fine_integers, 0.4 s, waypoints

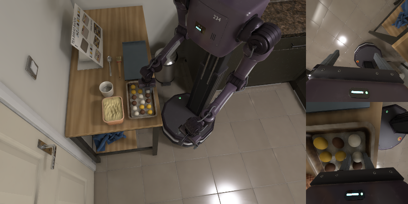R 337 -199 821, 0 0 -100, -82 57 0, 38. L 423 241 911, 0 0 -100, 0 -100 0, 110. Base. Camera 824 379 2014, -33 -36 -87, -74 68 1
33728,-19938,82100,14588,-27791,-3,3794,42341,24054,91117,-31383,-46,65,11000,0,0,0

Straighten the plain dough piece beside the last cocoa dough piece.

33684,-19940,82068,14594,-27801,5,3494,42308,24034,91126,-31395,-47,61,11000,0,-4,0
